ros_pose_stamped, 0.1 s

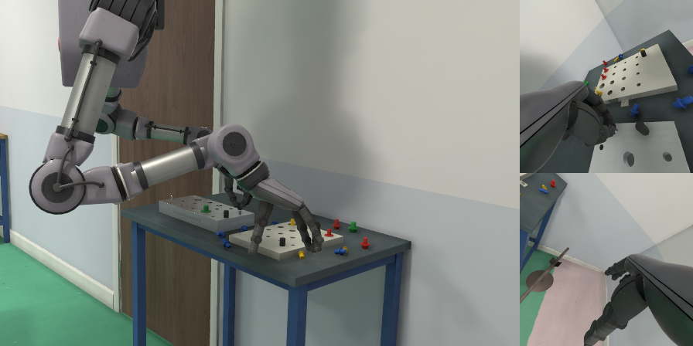R 335 -329 158, 1 -19 -98, 100 8 -1, 96, tips 15 -12 123, 26 105 124, 5 106 125, -16 106 122, -40 102 103. L 374 382 71, 8 -4 -100, -87 48 -9, 6, tips 15 -36 124, 21 -58 125, 5 -57 125, -12 -43 55, -28 -40 51. Base. Camera 64 -1371 500, 20 96 -18, 98 -20 3
right_pose: {position: {x: 0.3348, y: -0.3290, z: 0.1584}, orientation: {x: 0.673, y: 0.733, z: -0.067, w: 0.067}}
right_gripper: {position: 0.0960}
right_thumb: {thumb_x: 0.0150, thumb_y: -0.0121, thumb_z: 0.1231}
right_index: {index_x: 0.0259, index_y: 0.1054, index_z: 0.1244}
right_middle: {middle_x: 0.0050, middle_y: 0.1063, middle_z: 0.1253}
right_ring: {ring_x: -0.0161, ring_y: 0.1062, ring_z: 0.1217}
right_little: {little_x: -0.0397, little_y: 0.1020, little_z: 0.1032}
left_pose: {position: {x: 0.3738, y: 0.3822, z: 0.0714}, orientation: {x: -0.507, y: 0.861, z: -0.037, w: 0.023}}
left_gripper: {position: 0.0059}
left_thumb: {thumb_x: 0.0148, thumb_y: -0.0365, thumb_z: 0.1237}
left_index: {index_x: 0.0214, index_y: -0.0576, index_z: 0.1249}
left_middle: {middle_x: 0.0050, middle_y: -0.0571, middle_z: 0.1250}
left_ring: {ring_x: -0.0118, ring_y: -0.0426, ring_z: 0.0555}
left_little: {little_x: -0.0277, little_y: -0.0399, little_z: 0.0509}
base: {forward: 0.0000, left: 0.0000, turn_left: 0.000}

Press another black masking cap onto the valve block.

right_pose: {position: {x: 0.3348, y: -0.3287, z: 0.1584}, orientation: {x: 0.673, y: 0.733, z: -0.067, w: 0.067}}
left_pose: {position: {x: 0.3738, y: 0.3822, z: 0.0665}, orientation: {x: -0.507, y: 0.861, z: -0.037, w: 0.023}}
left_gripper: {position: 0.0000}
left_thumb: {thumb_x: 0.0178, thumb_y: -0.0622, thumb_z: 0.1119}
left_index: {index_x: 0.0204, index_y: -0.0445, index_z: 0.1196}
left_middle: {middle_x: 0.0050, middle_y: -0.0437, middle_z: 0.1181}
left_ring: {ring_x: -0.0116, ring_y: -0.0424, ring_z: 0.0556}
left_little: {little_x: -0.0273, little_y: -0.0395, little_z: 0.0511}
